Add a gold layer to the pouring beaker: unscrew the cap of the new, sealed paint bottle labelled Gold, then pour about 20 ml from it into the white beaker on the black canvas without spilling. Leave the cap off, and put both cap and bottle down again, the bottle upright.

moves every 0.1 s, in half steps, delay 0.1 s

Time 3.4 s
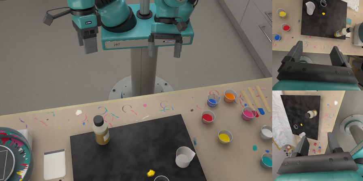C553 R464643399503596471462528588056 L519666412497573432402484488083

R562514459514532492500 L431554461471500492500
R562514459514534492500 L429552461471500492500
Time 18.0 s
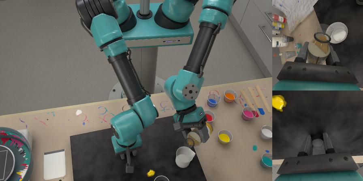C553 R491729351500600500405500469033 L552704354538568438430566528050

hold
hold
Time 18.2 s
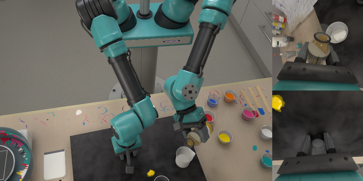C553 R491729351500600500405500469050 L553704354538568438430566528050

L500498500
hold
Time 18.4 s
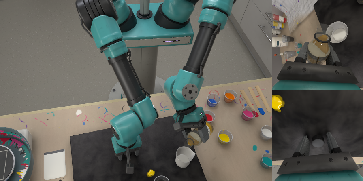C553 R491729351500600500405500469051 L553704354538568437430566528050

hold
R500500500
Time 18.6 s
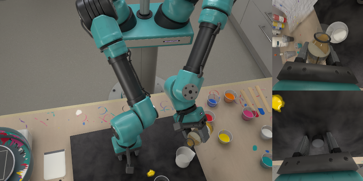C553 R491729351500600500405500469051 L553704354538568437430566528050

hold
hold
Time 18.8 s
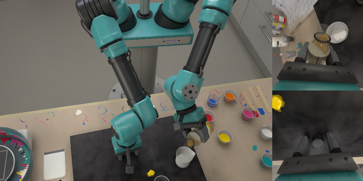C553 R491729351500600500405500469051 L553704354538568437430566528050

R500492500 L500500500503500498500
R500482500 L501504502505498496500
